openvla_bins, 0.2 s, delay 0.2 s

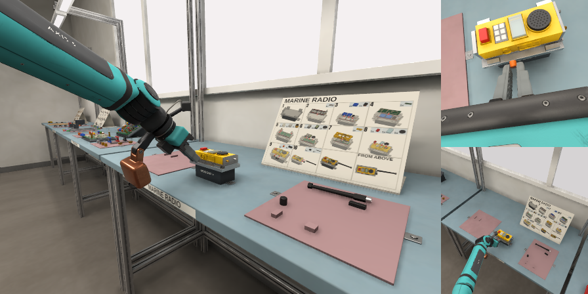R -81 31 610, 51 61 61, 68 14 -72, 9. Camera 216, -1 -98 -18

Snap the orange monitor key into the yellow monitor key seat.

128 128 128 128 128 128 0
